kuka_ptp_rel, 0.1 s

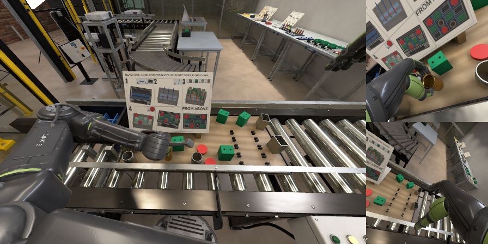R joints 138 64 -90 108 -82 98 -136, 404 -294 436, 0 0 -100, 100 0 0, 96, tips 15 -12 123, 21 106 124, 4 106 125, -13 107 122, -28 104 102. L joints 78 41 -101 136 36 -98 112, 376 137 58, -1 0 -100, -96 -28 0, 38, tips 15 -20 124, 24 -73 125, 6 -73 125, -10 -40 62, -21 -40 56. Torso joints 464. Base. Head 10 47. Camera 101 13 559, 67 12 -73, 17 -98 0

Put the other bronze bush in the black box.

L: GRIP(23.1)
